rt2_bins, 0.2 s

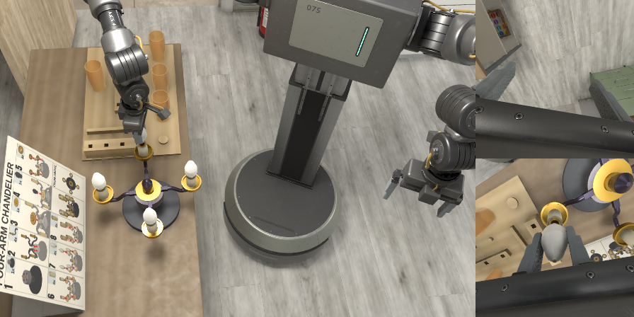R 436 -429 220, 0 0 -100, 97 25 0, 34. L 506 291 444, 0 0 -100, 0 100 0, 110. Base. Camera 1109 33 1369, -52 -13 -85, -34 94 6

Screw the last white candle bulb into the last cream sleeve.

0 128 127 125 128 128 128 191 128 128 128 128 128 128 0 128 128 128
